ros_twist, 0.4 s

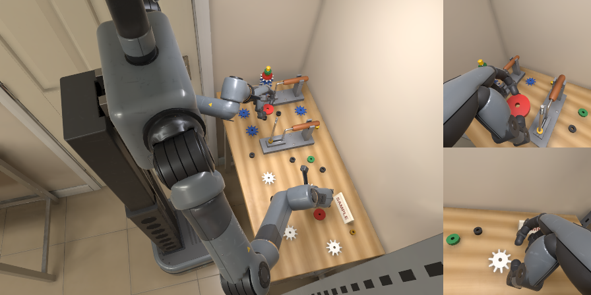R 501 -210 76, 7 45 -89, 89 -43 -15, 14, tips 17 25 107, 26 67 109, 6 44 75, -13 40 67. L 414 86 235, 28 -31 -91, -66 -75 5, 23, tips 17 -19 108, 26 -73 109, 6 -45 67, -13 -42 59. Base. Camera 72 -495 1129, 13 47 -87, 95 -30 -2

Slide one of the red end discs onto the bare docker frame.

right_twist: {linear: {x: 0.000, y: 0.000, z: 0.000}, angular: {x: 0.00, y: 0.00, z: 0.00}}
right_gripper: {position: 0.014}
right_thumb: {thumb_x: 0.000, thumb_y: 0.000, thumb_z: 0.000}
right_index: {index_x: 0.000, index_y: 0.000, index_z: 0.000}
right_middle: {middle_x: 0.000, middle_y: 0.000, middle_z: 0.000}
right_ring: {ring_x: 0.000, ring_y: 0.000, ring_z: 0.000}
left_twist: {linear: {x: 0.032, y: -0.044, z: -0.005}, angular: {x: 0.03, y: 0.01, z: 0.00}}
left_gripper: {position: 0.008}
left_thumb: {thumb_x: 0.000, thumb_y: 0.000, thumb_z: 0.000}
left_index: {index_x: 0.000, index_y: 0.000, index_z: 0.000}
left_middle: {middle_x: 0.000, middle_y: 0.000, middle_z: 0.000}
left_ring: {ring_x: 0.000, ring_y: 0.000, ring_z: 0.000}
cmd_vel: {linear: {x: 0.000, y: 0.000}, angular: {z: 0.002}}
